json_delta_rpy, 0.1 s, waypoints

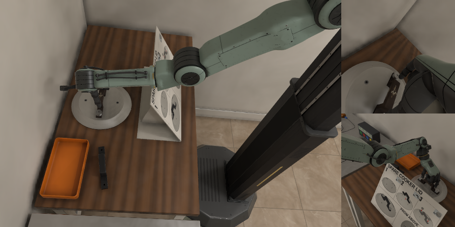R 707 -93 943, -11 0 -99, 3 -100 0, 62, tips 19 1 149, 20 111 150, 8 53 90, -14 48 80. Base. Camera 499 588 1862, -9 -55 -83, -99 -3 13

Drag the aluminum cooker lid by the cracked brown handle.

{"arm": {"position": {"x": 0.2, "y": -0.9, "z": -17.2}, "rotation": {"roll": 0.0, "pitch": -0.2, "yaw": 0.7}, "thumb": {"thumb_x": 0.4, "thumb_y": -0.6, "thumb_z": -0.1}, "middle": {"middle_x": 0.0, "middle_y": 0.0, "middle_z": 0.3}, "ring": {"ring_x": 0.0, "ring_y": 0.7, "ring_z": -0.5}}, "base": {"forward": -0.1, "left": 0.0, "turn_left": 0.0}}
